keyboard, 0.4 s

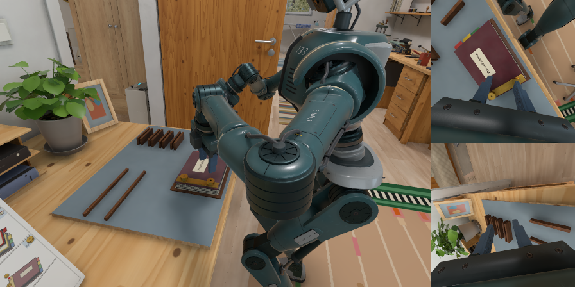R -19 357 936, -70 71 9, 70 70 -8, 40. L -13 386 588, -1 98 21, 49 19 -85, 45. Base. Camera 1255, 1 48 88, 100 -3 0

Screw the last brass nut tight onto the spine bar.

L> a12 r18 w28 i14 q7
